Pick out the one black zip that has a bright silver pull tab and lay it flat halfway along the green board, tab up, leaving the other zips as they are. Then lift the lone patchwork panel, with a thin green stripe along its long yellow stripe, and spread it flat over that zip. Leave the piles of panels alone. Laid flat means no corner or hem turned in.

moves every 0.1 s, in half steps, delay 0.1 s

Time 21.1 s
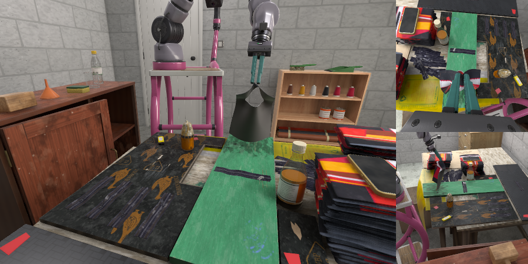C520 R551525439485588456405500533009e523391512

R482544462
R479550452
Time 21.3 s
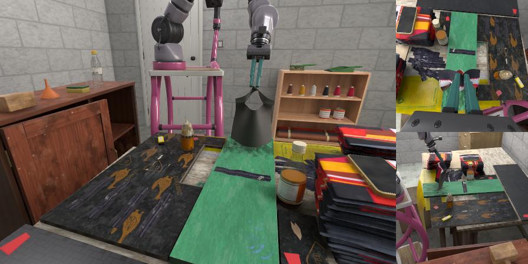C520 R550528436484588455405500533009e525393510

R478550446497500499500
R478544440
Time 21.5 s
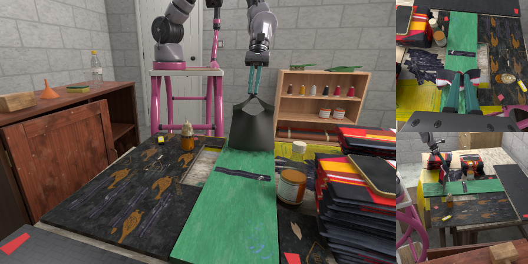C520 R547535429484588455405500533009e529400504

R476536434498500501500
R475526428498500501500
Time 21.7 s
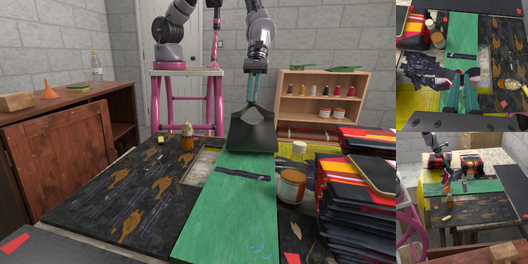C520 R544540423484587454405500533009e530404498

R474518424
R472512419496498500500
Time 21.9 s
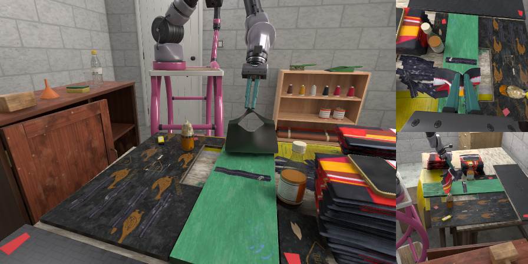C520 R542543415484587454406500533009e528408492

R470512419
R472514421498500501500
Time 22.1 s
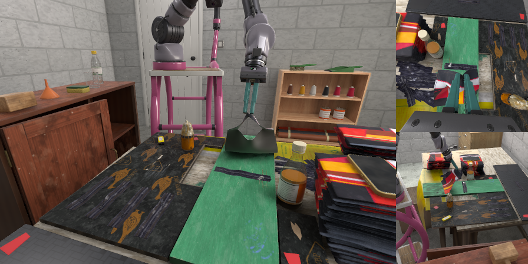C520 R539544408484587453405500532009e527409489

R472518419498500501500
R473532422496500500500
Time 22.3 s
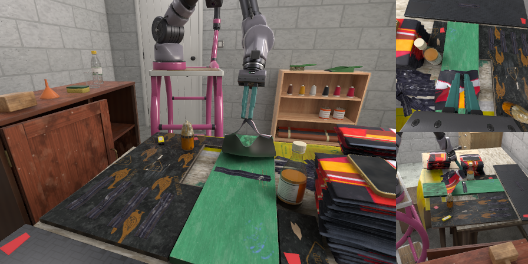C520 R536546399483586453405500532009e524413483

R475548428
R478564434
